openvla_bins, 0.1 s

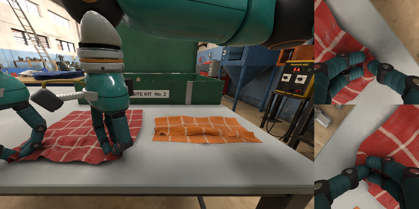R -83 87 222, -2 94 35, -71 -26 66, 0, tips 0 -5 140, 12 6 143, -12 7 143. L -268 90 215, 0 94 35, -70 25 -67, 2, tips 0 9 142, 12 -10 144, -12 -10 144. Base. Head 0 20. Camera 172, 0 -94 -34

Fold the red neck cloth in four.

128 128 128 128 128 128 4 128 128 128 128 129 129 128 129 129 128 128 128 128 128 128 43 128 128 128 128 127 128 128 128 128 128 128 128 128 128
